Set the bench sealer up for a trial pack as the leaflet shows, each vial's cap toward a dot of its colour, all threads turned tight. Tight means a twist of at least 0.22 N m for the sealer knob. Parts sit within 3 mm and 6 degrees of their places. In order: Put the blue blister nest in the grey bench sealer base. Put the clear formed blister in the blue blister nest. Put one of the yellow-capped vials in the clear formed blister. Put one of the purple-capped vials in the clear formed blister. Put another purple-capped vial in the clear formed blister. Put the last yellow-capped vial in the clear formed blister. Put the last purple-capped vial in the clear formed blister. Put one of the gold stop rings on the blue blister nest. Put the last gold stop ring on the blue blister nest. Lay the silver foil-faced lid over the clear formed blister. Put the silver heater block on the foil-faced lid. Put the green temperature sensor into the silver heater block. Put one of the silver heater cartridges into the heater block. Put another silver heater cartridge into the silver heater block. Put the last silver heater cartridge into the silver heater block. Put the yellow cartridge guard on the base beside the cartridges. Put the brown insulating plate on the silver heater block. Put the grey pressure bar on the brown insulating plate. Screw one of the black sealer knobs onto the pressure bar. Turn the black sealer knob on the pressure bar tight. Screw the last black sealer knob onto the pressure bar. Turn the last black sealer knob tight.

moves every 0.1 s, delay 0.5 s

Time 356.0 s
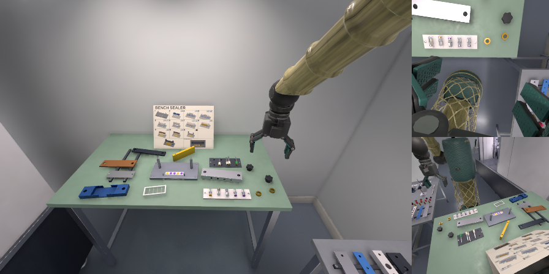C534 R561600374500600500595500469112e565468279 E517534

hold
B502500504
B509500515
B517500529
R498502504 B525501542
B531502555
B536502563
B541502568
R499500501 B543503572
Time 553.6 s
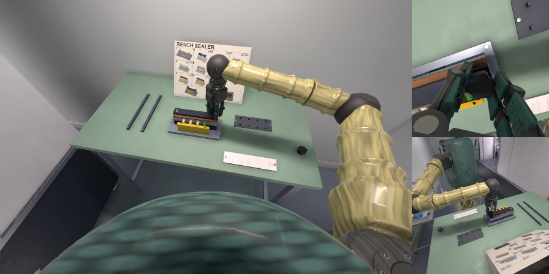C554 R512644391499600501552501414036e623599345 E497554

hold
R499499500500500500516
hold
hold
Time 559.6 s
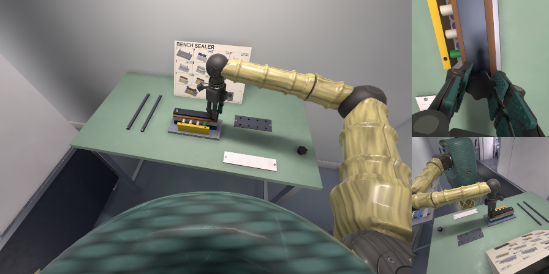C554 R512644391500600499573501569036e624592346 E497554

R499500499500550500500e500505499
R499500499500551500500e500505499
R499500499500551501500e500508498
R499500500500550501500e500508498
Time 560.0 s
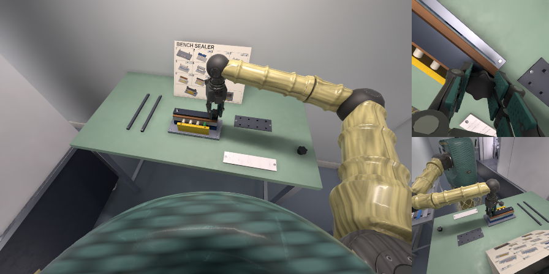C554 R512644391499600499600501500036e624595346 E497554

R499500500500550500500e499508499
R499500500500550500500e499508499
R499500500500547500500
R499500500500530500500e500505499
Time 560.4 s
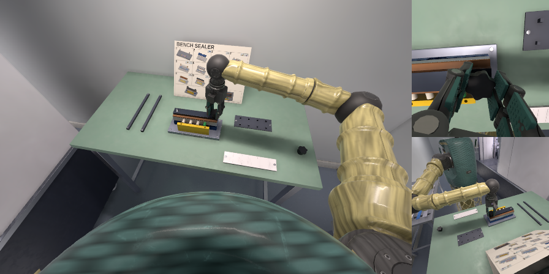C554 R512644391499600500572501431036e624598345 E497554

hold
hold
hold
R499500500500500500516
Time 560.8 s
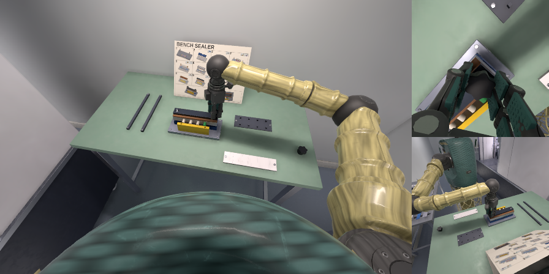C554 R512644391499600501507501400036e623600345 E497554

hold
hold
hold
R500500499500489500500
R500500499500468500500e502495500
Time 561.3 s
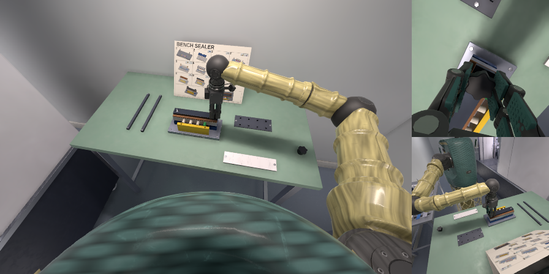C554 R512644391500600501498501400036e623601345 E497554

R500499500500454500500e503494500
R500499500500450500500e503494500
R500499500500450500500e503493500
R500500500500450500500e501493501
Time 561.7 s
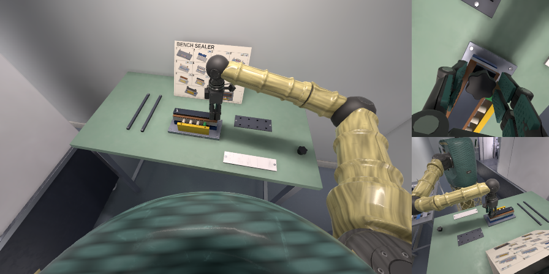C554 R512644391499600501500501400052e623601345 E497554

R499500500500450500500e501494501
R499500500500450500500e501493501
R500499500500449500500e500494501
R500500499500450500500e500495501
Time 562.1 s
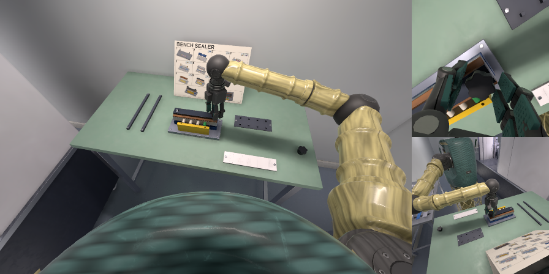C554 R512644391499600501562501422052e624598345 E497554

R500500499500450500500e501493501
R500500500500450500500e498495502
R500500500500450500500e500495501
R499500500500450500500e499493502
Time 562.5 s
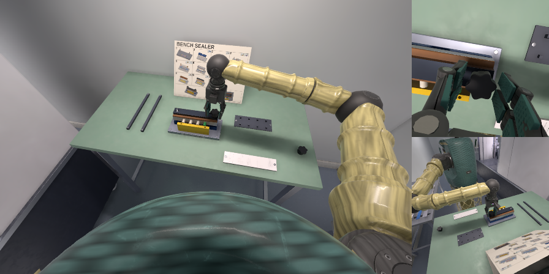C554 R512644391498600499599501486052e624595345 E497554

R500499500500450500500e498494502
R500499500500450500500e500495501
R500500500501450500500e499496501
R500500500501450500500e499496501
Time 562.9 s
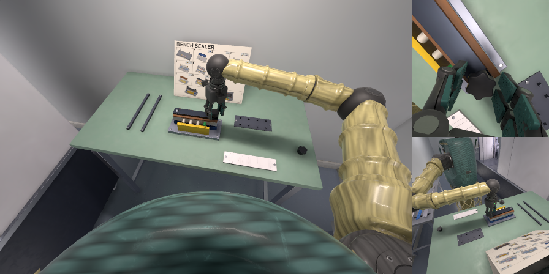C554 R512644391499600498582502558052e624593346 E497554

R499499500500449500500e500495501
R499499500500449500500e500494501
R500500500500448500500e500493501
R500500499500448500500e499495501
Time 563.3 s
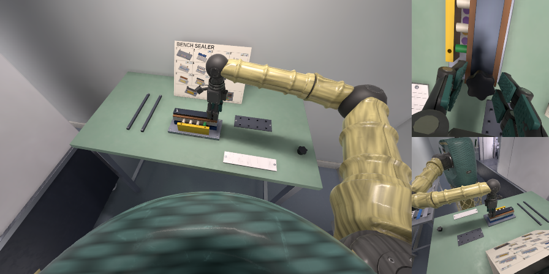C554 R512644391500600498520502598052e623591347 E497554

R500500499500449500500e501496500
R499499500501450500500e501495500
R499499500501450500500e501495500
R500500500500450500500e501494500
